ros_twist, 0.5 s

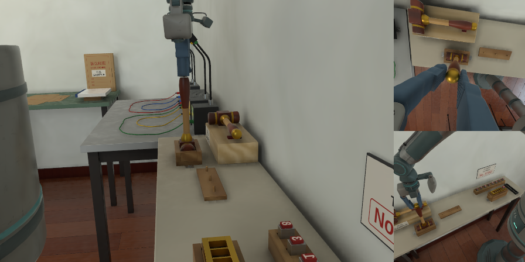R 701 7 1078, 0 -1 -100, -90 -43 0, 28. Base. Camera -140 -510 1155, 84 48 -24, 49 -87 -3

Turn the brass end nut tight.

twist: {linear: {x: 0.007, y: 0.028, z: 0.000}, angular: {x: -0.01, y: 0.00, z: -2.23}}
gripper: {position: 0.020}
cmd_vel: {linear: {x: 0.000, y: 0.000}, angular: {z: 0.000}}
